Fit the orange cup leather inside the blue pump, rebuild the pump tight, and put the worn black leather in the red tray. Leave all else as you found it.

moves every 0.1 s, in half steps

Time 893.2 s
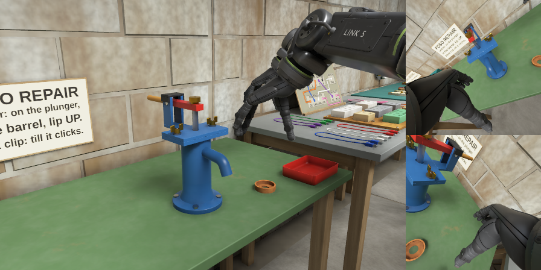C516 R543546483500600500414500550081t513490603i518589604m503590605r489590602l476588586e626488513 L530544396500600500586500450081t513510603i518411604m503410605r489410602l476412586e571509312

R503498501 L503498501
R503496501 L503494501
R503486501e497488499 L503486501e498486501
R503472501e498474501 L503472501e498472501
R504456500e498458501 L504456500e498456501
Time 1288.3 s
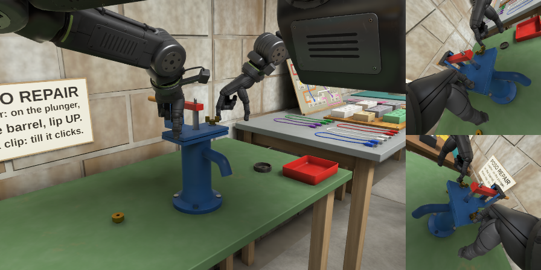C516 R518549455500600500401500511041t512502605i512574606m505536562r492534555l482533550e611484472 L484549422500600500500500400040t513498604i513428606m506463562r492466555l482467550e440484340

R499498492i502500500 L495498498i498498499
R498498484 L487498499i498497499
R493500477i501501500 L479498502i499496500
R486500476 L475498508i499495500
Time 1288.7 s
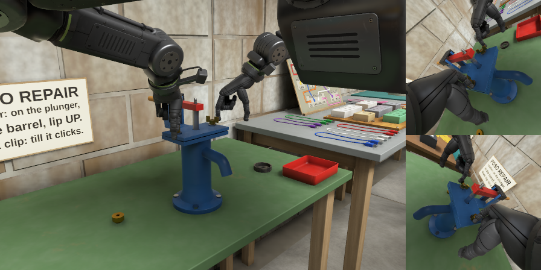C516 R518549453500600500401500511041t512502605i513574606m505536562r492534555l482533550e610485472 L483549422500600500499500400040t513498604i513428605m506463562r492466555l482467550e440483339

R480500478i501502500e470498501 L476498514
R475500482 L480498519i498494499
R472500490i501504500 L486500523
R473500498i501505500 L494500526i498494499
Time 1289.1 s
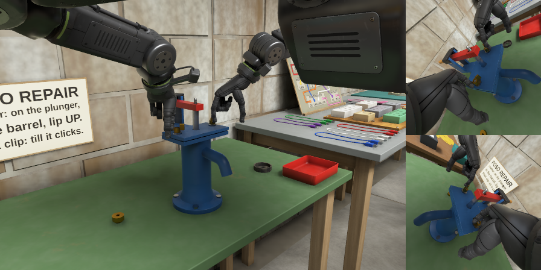C516 R514549450500600500401500511041t512502605i513573606m505536562r492534555l482533550e606485473 L479548425500600500499500400041t513498604i512426606m506463562r492466555l482467550e440483340

R474498506 L501500528i499493499
R479498513i500506499 L510500524i500493499
R486498519i500506499 L517500519
R495500524i499506499 L523498514i501495499
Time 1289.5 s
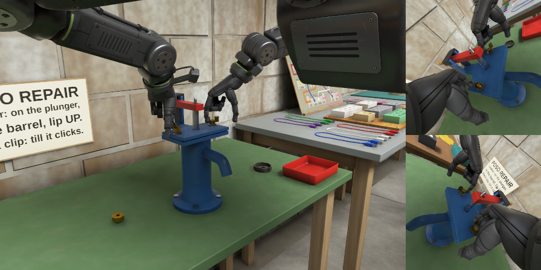C516 R510549452500600500401500511042t512502605i514576606m505536562r492534555l482533550e602484473 L480549429500600500500500400043t513498604i511422605m506463562r492466555l482467550e440483345

R502500527i499505499 L528498506i502497500
R511500526 L530498499
R516498524i498503499 L529500490i502500500
R523498519i498501499 L526500485i502501500
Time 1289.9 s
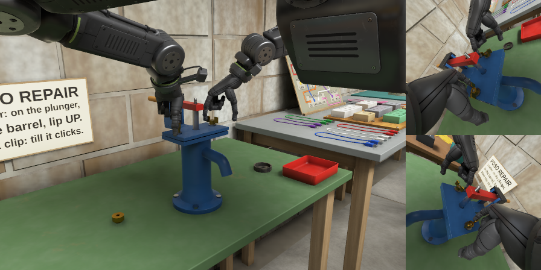C516 R511549456500600500401500511044t512502605i514580605m505536562r492534555l482533550e604484473 L484549429500600500500500400045t513498604i511419605m506463562r492466555l482467550e441484347

R527498513i497499500 L523500477i502502501
R531498507i498497500 L517498473i502504501e498494490
R530498500i498495501 L512498471i502505501e498494486
R529500492i498494501 L504498472i502507501
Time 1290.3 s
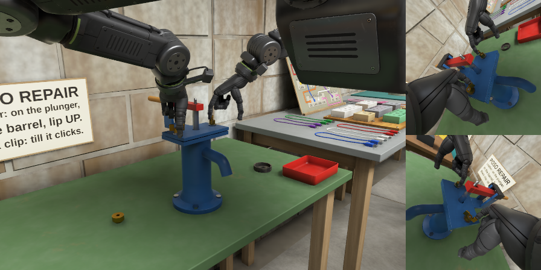C516 R515549458500600500401500511045t512502605i512582604m505536562r492534555l482533550e609483473 L486549426500600500500500400045t513498604i513418605m506463562r492466555l482467550e440484345

R524500484i499493501 L496500476i501508501
R519500479i500492501 L488500477
R511498474i501492501 L482500483i500508501
R503498471i502492501 L476500488i499508501
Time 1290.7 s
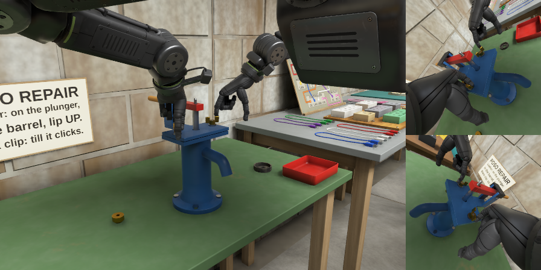C516 R518549456500600500401500511043t512502605i510578605m505536562r492534555l482533550e611484473 L485549422500600500500500400044t513498604i514421605m506463562r492466555l482467550e440484341

R494500470 L473500498i499507501
R486500471 L472500505i498506500
R479500476i502497501 L475498513
R475500482i503499501 L477498518i498501500
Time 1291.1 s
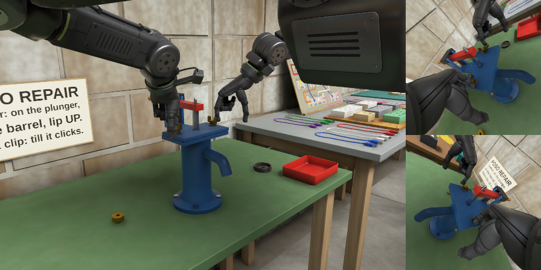C516 R517549452500600500401500512040t512502605i511572605m505536562r492534555l482533550e609485473 L481549423500600500499500400040t513498604i514429606m506463562r492466555l482467550e440483339

R471500488i503502500 L484498524i498498500
R471500497i502504500 L489500526i497496500
R474500504i501506500e472494501 L496500528i497494499
R477500512i501508500 L504500526i498492499
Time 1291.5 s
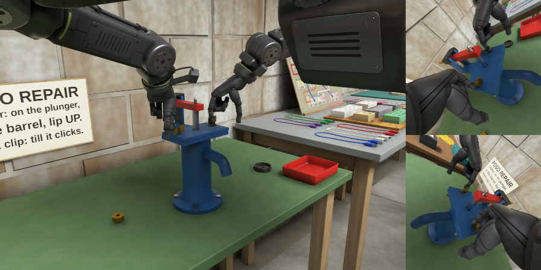C516 R512549451500600500401500511039t512502605i514570606m505536562r492534555l482533550e604486473 L479549426500600500499500400038t513498604i512431606m506463562r492466555l482467550e440483342

R483500518i500508499 L512500523i499490499
R491500521i499508499 L518500517i500490499
R500498522i499507499 L522498511i500491499
R505498517i498506499 L521498504i501494499
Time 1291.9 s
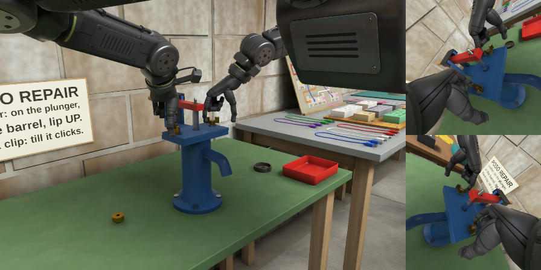C516 R510549454500600500401500511043t512502605i515577606m505536562r492534555l482533550e602485473 L481549429500600500500500400043t513498604i511423605m506463562r492466555l482467550e440483346

R505498513 L518498501
Li502498500
Ri498500499 Li503500500
R504500500
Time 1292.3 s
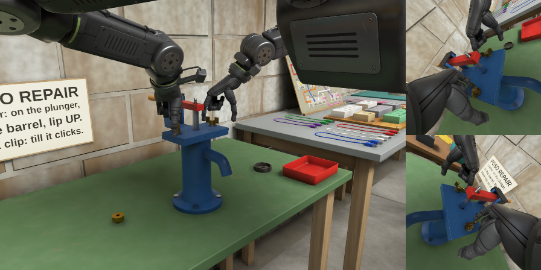C516 R510549455500600500401500511045t512502605i513582605m505536562r492534555l482533550e603484473 L483549430500600500500500400045t513498604i511419604m506463562r492466555l482467550e441484347

Ri498496500 Li502502501
Li502503501
Ri498494501 Li502504501
Ri499493501 Li501505501
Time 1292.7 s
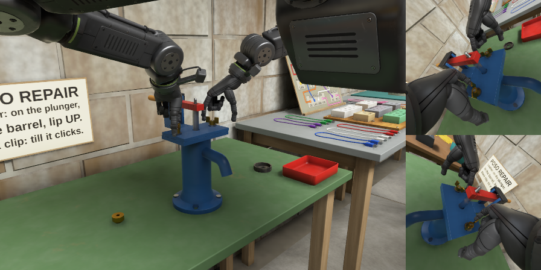C516 R510549456500600500401500511045t512502605i512582604m505536562r492534555l482533550e603484473 L483549430500600500500500400044t513498604i513420605m506463562r492466555l482467550e441484347

R504498500i499492501
R506498504i500492501 L507498497i501505501
R507498506i500491501 L510498498
R509498507i501491501 L514498497i501505500
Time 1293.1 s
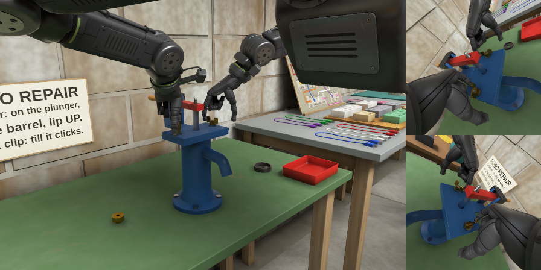C516 R510549456500600500401500511044t512502605i511579605m505536562r492534555l482533550e604484473 L483549430500600500500500400043t513498604i513422605m506463562r492466555l482467550e441484347

R512498508 L515498494
R514500507i501493501 L516500491
R516500507 L516498491
R515500505 L513498490i500504501
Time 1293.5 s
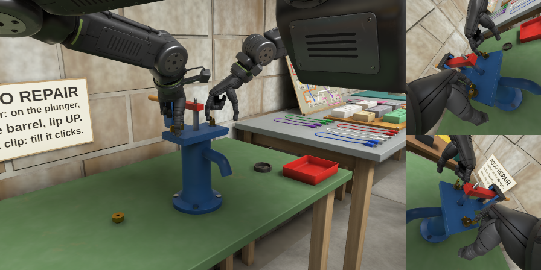C516 R512549458500600500401500511042t512502605i512575605m505536562r492534555l482533550e605484473 L485549429500600500500500400043t513498604i513423605m506463562r492466555l482467550e441484347

R516500502 L511498489
R515500500i500496500 L510500487
R517500499 L510500487
R517498499i500496500 L507500486
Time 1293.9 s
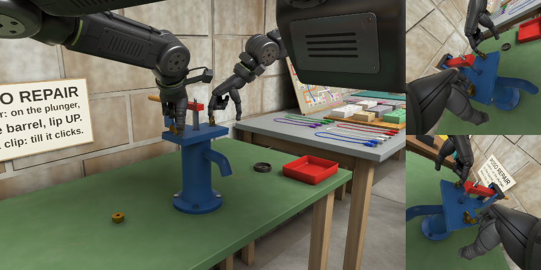C516 R514549458500600500401500511042t512502605i513576605m505536562r492534555l482533550e607484473 L486549427500600500500500400043t513498604i512423605m506463562r492466555l482467550e441485347

R516498498 L505498487e498492496
R516498496i500495501 L505498485
R517500493 L504498483
R516500491 L502500484i501507500
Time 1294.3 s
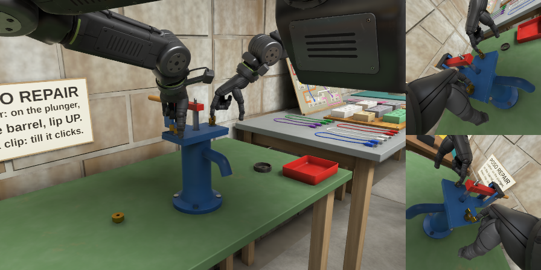C516 R516549458500600500401500511044t512502605i512580605m505536562r492534555l482533550e609484473 L486549426500600500500500400044t513498604i512420605m506463562r492466555l482467550e440484345

R515500489i501491501 L499500483i501509501
R514500486i501490501 L498500484i501511501
R513500484i501488501 L496498484i501512501
R512498482i502487501 L494498485i500514501
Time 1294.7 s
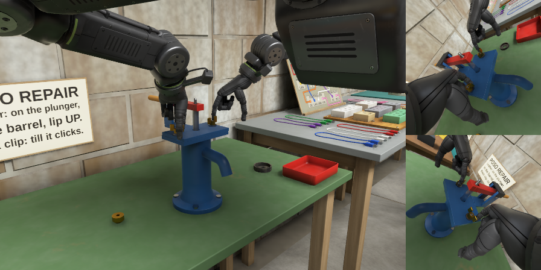C516 R517549457500600500401500511045t512502605i511582604m505536562r492534555l482533550e611484473 L486549424500600500500500400046t513498604i514417604m506463562r492466555l482467550e440484343

R511498480i503485501 L493498483i500515501
R509498479i503483502 L491498484i499517501
R507498475i504482502 L489498483i499518501
R505498474i505480502 L485498485i497520501
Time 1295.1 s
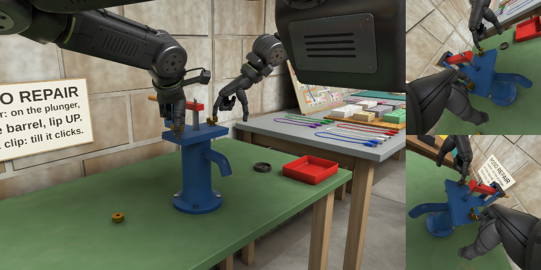C516 R518549456500600500401500512046t512502605i509583604m505536562r492534555l482533550e611485472 L485549423500600500499500400046t513498604i516416604m506463562r492466555l482467550e440484341

R501496493500500500500i506479502 L501498493500500500500i496522501
Ri506477502 Li496523501
Ri506476502 Li496524500
Ri505477501 Li498524500
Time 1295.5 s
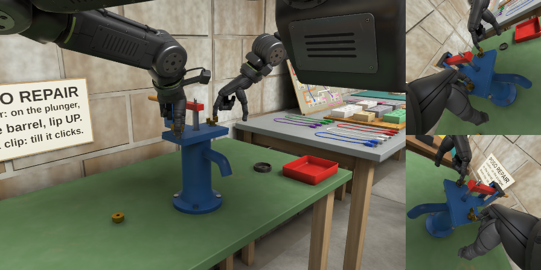C516 R517549457500600500401500513045t512502605i511581604m505536562r492534555l482533550e611485472 L485549424501600500498500400045t513498604i515418605m506463562r492466555l482467550e440484342

Ri505477500 L498498490i498525500
Li497525500
Ri505477500 Li498526499
R502488488 L501488491i498526499
